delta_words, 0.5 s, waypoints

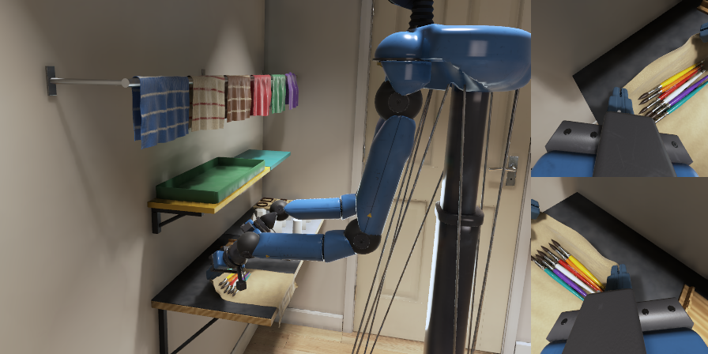R -107 632 1593, -75 64 -16, -44 -29 85, 2. L -162 631 1394, -56 65 52, 81 29 51, 2. Base. Camera 1468, 0 22 98, 100 -2 0

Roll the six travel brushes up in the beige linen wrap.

R left 1 up 6 tipleft 2 close 1 L left 1 up 4 away 1 tipleft 2 close 1
